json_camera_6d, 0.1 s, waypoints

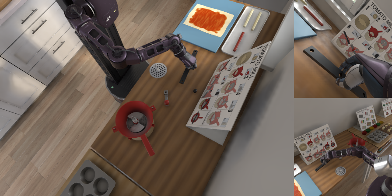R 234 -178 943, 15 38 91, 88 38 -30, 19, tips 13 23 104, 21 54 106, 5 55 105, -8 34 49, -18 33 44. Base. Camera 883, -14 -37 -92
{"arm": {"position": [0.234, -0.178, 0.943], "rotation": [0.461, -0.844, 0.275, 0.875, 0.381, -0.297], "gripper": 0.019, "thumb": [0.013, 0.023, 0.104], "index": [0.021, 0.054, 0.106], "middle": [0.005, 0.055, 0.105], "ring": [-0.008, 0.034, 0.049], "little": [-0.018, 0.033, 0.044]}, "base": [0.000, 0.000, 0.000]}

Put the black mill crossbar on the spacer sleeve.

{"arm": {"position": [0.175, -0.184, 0.894], "rotation": [0.523, -0.814, 0.251, 0.839, 0.441, -0.318], "gripper": 0.004, "thumb": [0.014, 0.037, 0.100], "index": [0.019, 0.045, 0.103], "middle": [0.005, 0.049, 0.103], "ring": [-0.009, 0.035, 0.048], "little": [-0.018, 0.034, 0.043]}, "base": [0.000, 0.001, -0.001]}
